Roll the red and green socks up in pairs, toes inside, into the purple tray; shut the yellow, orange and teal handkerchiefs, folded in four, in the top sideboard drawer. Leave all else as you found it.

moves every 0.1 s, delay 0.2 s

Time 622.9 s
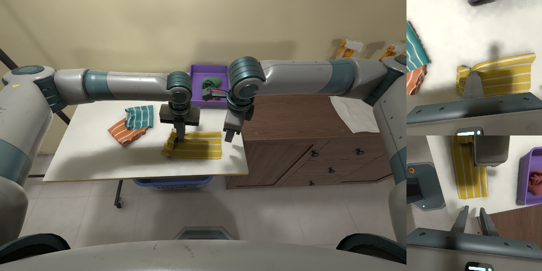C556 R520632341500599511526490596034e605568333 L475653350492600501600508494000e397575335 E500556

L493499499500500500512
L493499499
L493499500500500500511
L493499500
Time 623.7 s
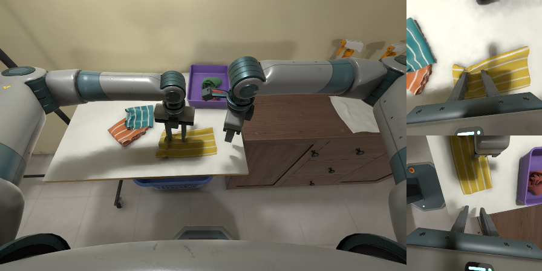C556 R520632341500599511526490596034e605568333 L470653351492600500600508494041e392575333 E500556

L493500499500500500511
L492500499
L494500499500500500510
L496500500
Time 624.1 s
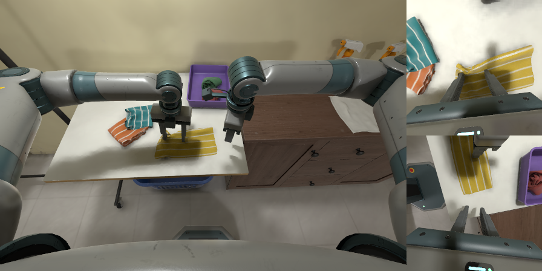C556 R520632341500599511526490596034e605568333 L467653351492600500600508494062e390575332 E500556

hold
hold
hold
hold
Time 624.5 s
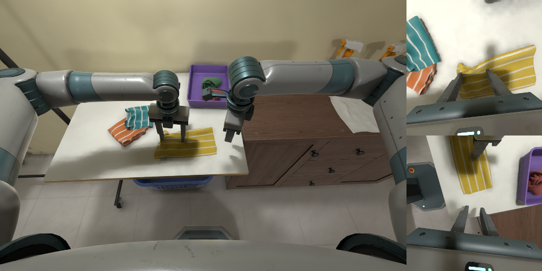C556 R520632341500599511526490596034e605569333 L466653351493600500600507494072e389575332 E500556

R507498499499499500500 L500493499500500501497
R515497499498498500500 L502486499500500501490
R526494498497498500500 L510478499501498500500
R535493498496497499500e530489484 L519474498500497500496
R540493497495497499500 L529477498500496499500
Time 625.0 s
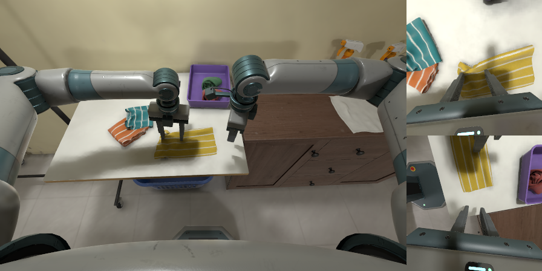C556 R525632341500600509525492597034e610568330 L467649351492600500600508495062e390573332 E500556

R542493498495496499500 L535482499500496499495
R542495498495496500500 L539489499500496499500
R541495498496496500504 L540493499500496499495
R541497498500496500500 L541496498500496499500
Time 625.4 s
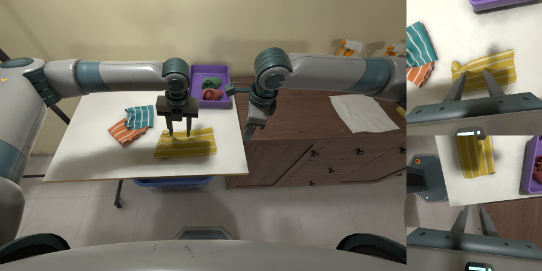C556 R539630341500600503520497598034e622564323 L478643351493600500600507500053e399571337 E500556

R541498499504496499500 L540499498500495499497e538502511
R542499500508496499500 L540503497501495499500
R542499500509496499500 L538508497501496499496
R542498499510496499500 L535516498501496499500
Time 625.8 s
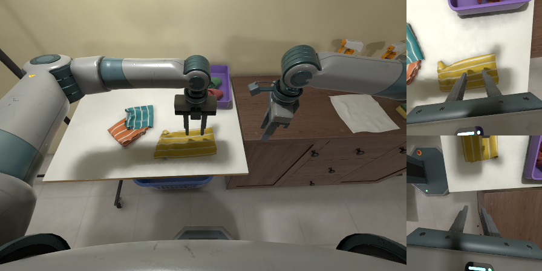C556 R553629341500600506515494599038e634562312 L492642350494600500600506505045e412572341 E500556

R539498499510496499504 L530521498500496499500
R533498499509497499500 L520523499
R525499499507497499497 L510520499
R515498499 L503513499
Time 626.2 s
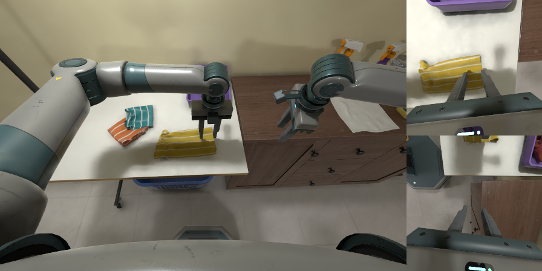C556 R567629341500598517511483598042e645561297 L503649350494600499599506510041e422577342 E500556

hold
L499501500
hold
hold
